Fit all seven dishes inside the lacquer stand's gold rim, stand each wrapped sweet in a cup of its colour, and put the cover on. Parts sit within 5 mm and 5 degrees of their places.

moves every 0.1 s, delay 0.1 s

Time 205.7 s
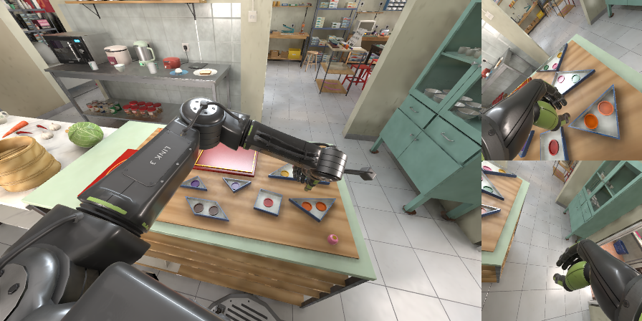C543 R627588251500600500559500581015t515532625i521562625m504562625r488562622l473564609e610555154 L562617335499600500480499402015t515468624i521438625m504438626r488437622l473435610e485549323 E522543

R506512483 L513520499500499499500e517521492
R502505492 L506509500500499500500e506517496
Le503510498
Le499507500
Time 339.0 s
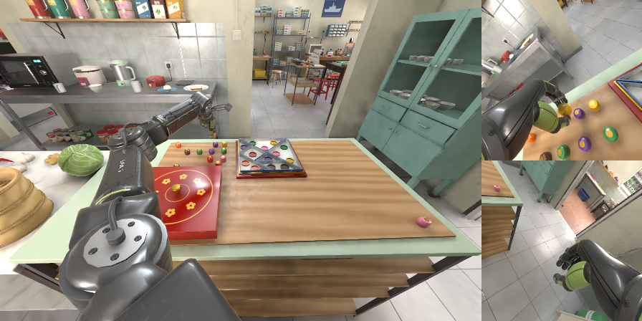C537 R627559191500600501587500549015t515532625i521562625m504562625r488562622l473564609e585556121 L473594430500600506505506400022t515472624i524435625m506436625r491459558l479459552e434557339 E546537

L556499498506508500500t500498500i500502500r499499501l500500501
L555499498506509500500r500500502l500500502
L555499498506509499500t501494499i500503500m500502500r500500501
L555500498506509499500e526503508
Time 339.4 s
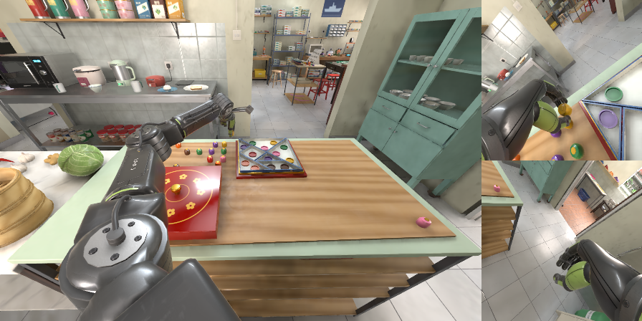C537 R627559191500600501587500549015t515532625i521562625m504562625r488562622l473564609e585556120 L497593429502599515492515401023t515473625i524435626m506435625r490459559l478459554e443559342 E546537

L555500498506509499500i499504499e527501507
L555499498506509499500t500496499i499503499
L554499498507508499500t500497499r500500501l501501501
L554500498507508499500t500498500r500501502l501501502
